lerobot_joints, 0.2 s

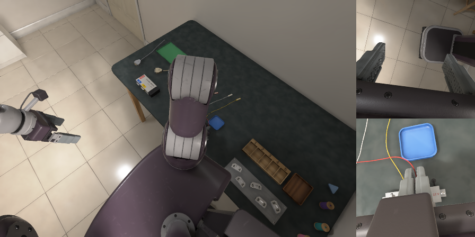R joints 62 31 89 89 27 -68 20, 78 -425 40, -13 -67 -74, -98 19 0, 7. L joints -17 33 -7 111 30 47 83, 422 -7 313, -9 -35 -93, -100 6 7, 94. Torso joints 789. Camera -21 -52 864, 27 -36 -90, -80 -60 0
{"right_j1.pos": 62.3, "right_j2.pos": 31.3, "right_j3.pos": 89.3, "right_j4.pos": 89.0, "right_j5.pos": 27.1, "right_j6.pos": -67.9, "right_j7.pos": 19.5, "right_grip.pos": 7, "left_j1.pos": -17.0, "left_j2.pos": 32.7, "left_j3.pos": -6.9, "left_j4.pos": 110.5, "left_j5.pos": 29.6, "left_j6.pos": 46.5, "left_j7.pos": 83.1, "left_grip.pos": 100, "t1.pos": 788.8}

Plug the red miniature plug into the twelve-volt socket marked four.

{"right_j1.pos": 61.1, "right_j2.pos": 35.0, "right_j3.pos": 87.5, "right_j4.pos": 88.2, "right_j5.pos": 28.2, "right_j6.pos": -68.4, "right_j7.pos": 20.8, "right_grip.pos": 0, "left_j1.pos": -17.0, "left_j2.pos": 32.8, "left_j3.pos": -6.9, "left_j4.pos": 110.5, "left_j5.pos": 29.6, "left_j6.pos": 46.5, "left_j7.pos": 83.1, "left_grip.pos": 100, "t1.pos": 789.0}
